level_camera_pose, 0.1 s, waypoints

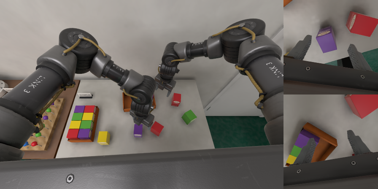R 129 652 429, 0 100 0, 80 0 -60, 73. L 0 646 226, 0 100 0, 82 0 -57, 84. Base. Head -3 58. Camera 775, 0 85 53, 100 0 0
R532663357500600500580500440073 L500661307500600500582500443084 B500500500 E500500

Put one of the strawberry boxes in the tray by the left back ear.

R542663356500600500591500458073 L508662306500600500581500442084 E497495
